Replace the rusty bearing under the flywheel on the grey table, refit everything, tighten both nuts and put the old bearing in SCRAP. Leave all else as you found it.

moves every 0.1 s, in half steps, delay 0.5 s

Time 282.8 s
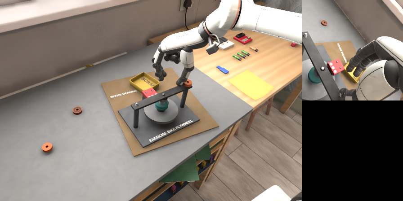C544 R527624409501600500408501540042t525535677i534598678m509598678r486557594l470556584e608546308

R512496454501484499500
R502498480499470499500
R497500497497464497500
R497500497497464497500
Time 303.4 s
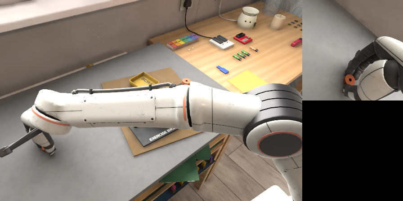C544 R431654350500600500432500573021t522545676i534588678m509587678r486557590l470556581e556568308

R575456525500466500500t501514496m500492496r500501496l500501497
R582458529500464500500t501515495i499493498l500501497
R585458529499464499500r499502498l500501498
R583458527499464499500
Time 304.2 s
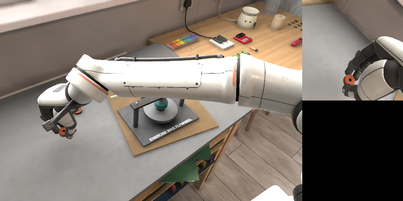C544 R450637357500600501414499551020t522546677i534587678m509586678r486558581l469559573e580553309

R583458527500468497500
R579462526497466497500
R573468523497466497500
R569482522500468497500
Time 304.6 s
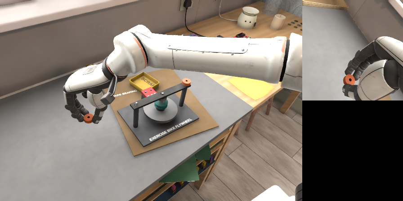C544 R468628363499600501403499526020t522546676i534587678m509586678r485560580l469559572e594548309

R563494520500472497500
R546506515498480496500
R524512509498488496500
R507510501
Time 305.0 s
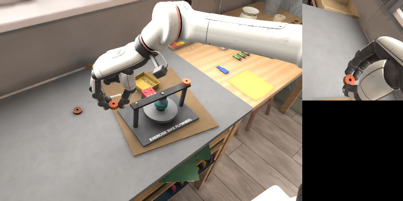C544 R486619370499600501400499500020t522546676i534587678m509586678r485560580l469559572e601547308

R501506499
hold
hold
hold
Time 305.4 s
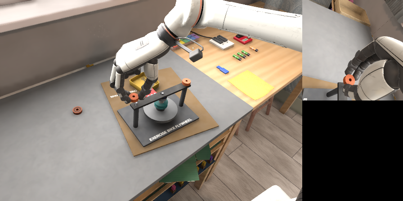C544 R498618374499600501402499482020t522546676i534587678m509586678r485560580l469559572e603547309

R500506497
R503510500
R503512500
R500512497
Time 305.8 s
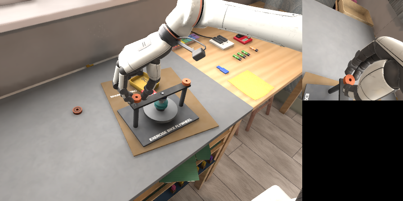C544 R498618375500600500402500481020t522546676i534587678m509586678r485560580l469559572e602547309

R498512496500500500500
R498512496
R500512497
R500502497
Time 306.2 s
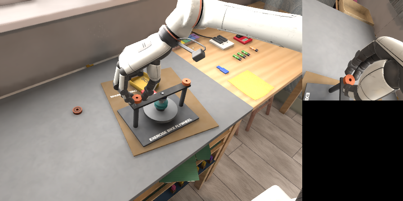C544 R499620375500600500402500481020t522546676i534587678m509586678r485560580l469559572e602547309

hold
Rt501514496m499491496r500501499
hold
hold
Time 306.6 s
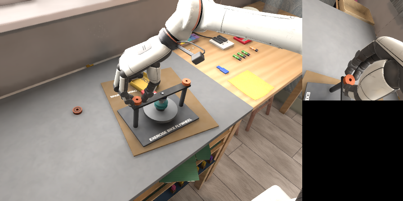C544 R499621375500600500402500481019t522546676i534587678m509586678r485560580l469559572e602547310

hold
hold
R499504499
R497506497
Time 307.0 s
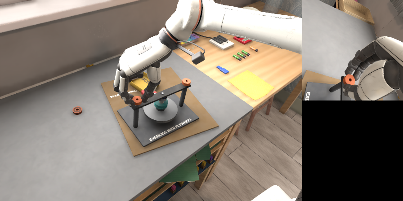C544 R499621375500600500402500481019t522546676i534587678m509586677r486561580l469559572e602547310

R497504494
R498504493
R501502493
R503502494
R503502497
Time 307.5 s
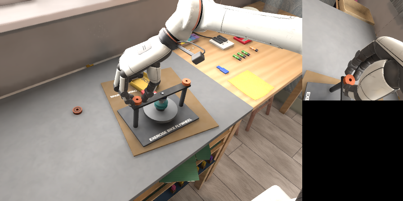C544 R499621375500600500402500481019t522546676i534587678m508586677r486561579l469559572e602547310

R503502500
hold
R500502500
R499502499
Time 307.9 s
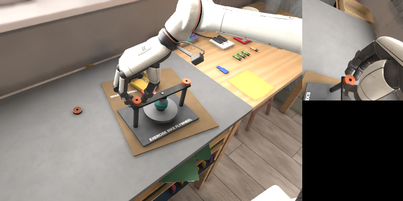C544 R499622375500600500402500481019t521546676i534587678m508586677r486561579l469559572e602547309

hold
R500502494
hold
hold
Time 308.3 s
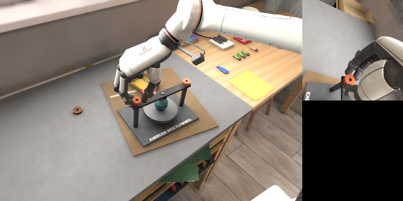C544 R499622375500600500402500481019t521546676i534587678m508586677r486561579l469559572e602547310

hold
hold
R501504496
R501508496
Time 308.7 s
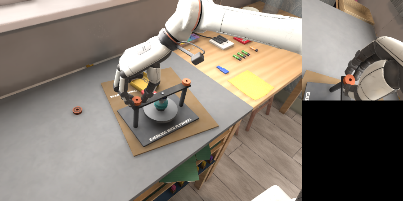C544 R499622375500600500402500481019t521546676i534587678m508586677r486561579l469559572e602547310

R500510497
hold
hold
hold
R501504496500520500500
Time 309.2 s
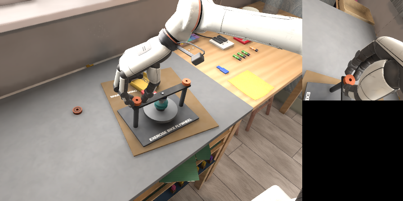C544 R499622375500600500402500481019t521546676i534587678m508586677r486561579l469559572e602547310

R501504496500540500500
R500504494501550499500i498493498
R500504494501556499500
R501504496501558499500
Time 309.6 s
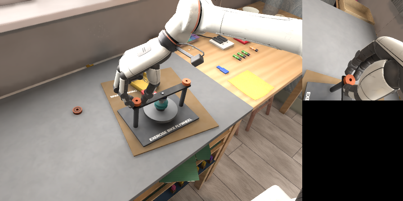C544 R499623375500600500402500481019t521546676i534587678m508586677r486561579l469559572e602547310

R503504494501554499500
R503506494503550500500
R500506494503550500500
R500506494501550499500
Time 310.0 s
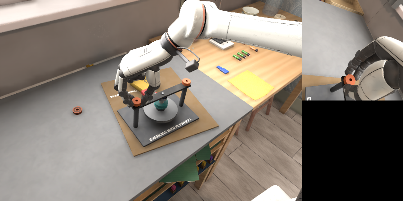C544 R499623375500600499401501510019t521546676i534587678m508586677r486561579l469559572e608546303

R500506494500552497500
R500506494501546499500
R501506496501526499500
hold
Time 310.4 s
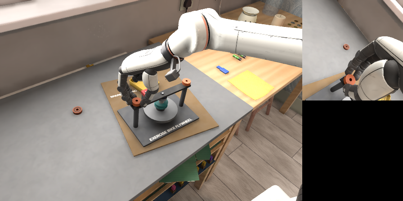C544 R499623375500600500413500548019t521547676i534587678m508586677r486561579l469559572e612545299

hold
R500502497500500500500
hold
hold
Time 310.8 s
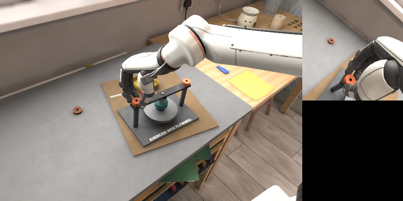C544 R499623374499600500434500575019t521546676i534587678m508586677r486561579l469559572e613545298

hold
hold
hold
Rt500513497i498492498
